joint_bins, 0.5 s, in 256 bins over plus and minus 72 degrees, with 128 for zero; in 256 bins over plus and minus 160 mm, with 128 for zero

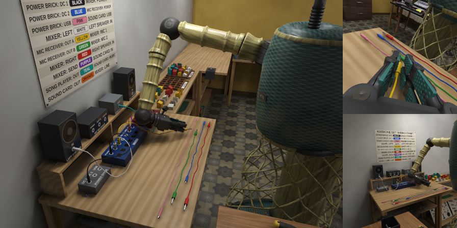R joints 105 29 27 100 -34 -89 26, 489 -267 57, -91 -11 -39, -12 99 0, 13. Torso joints 667. Base. Camera 741 909 762, -14 -87 -46, -99 15 2

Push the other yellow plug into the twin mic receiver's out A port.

144 117 135 139 102 130 118 0 128 128 128 128
